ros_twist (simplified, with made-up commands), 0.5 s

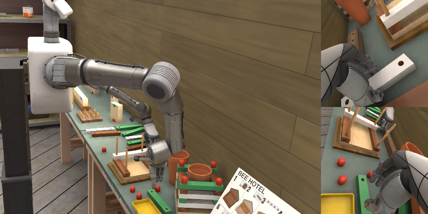R 446 -293 114, 0 0 -100, 42 91 0, 35, tips 14 25 134, 25 76 135, 6 76 135, -11 77 131. L 596 203 18, 0 0 -100, -22 98 0, 27, tips 15 -29 134, 25 -72 135, 7 -72 135, -11 -71 132. Camera -37 -1546 926, 34 88 -33, 94 -34 7

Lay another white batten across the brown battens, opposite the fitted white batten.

right_twist: {linear: {x: 0.000, y: 0.000, z: 0.000}, angular: {x: 0.00, y: 0.00, z: 0.00}}
right_gripper: {position: 0.035}
right_thumb: {thumb_x: 0.000, thumb_y: 0.000, thumb_z: 0.000}
right_index: {index_x: 0.000, index_y: 0.000, index_z: 0.000}
right_middle: {middle_x: 0.000, middle_y: 0.000, middle_z: 0.000}
right_ring: {ring_x: 0.000, ring_y: 0.000, ring_z: 0.000}
left_twist: {linear: {x: 0.001, y: -0.001, z: 0.041}, angular: {x: 0.00, y: 0.00, z: 0.00}}
left_gripper: {position: 0.012}
left_thumb: {thumb_x: 0.000, thumb_y: 0.000, thumb_z: 0.000}
left_index: {index_x: 0.000, index_y: 0.000, index_z: 0.000}
left_middle: {middle_x: 0.000, middle_y: 0.000, middle_z: 0.000}
left_ring: {ring_x: 0.000, ring_y: 0.000, ring_z: 0.000}
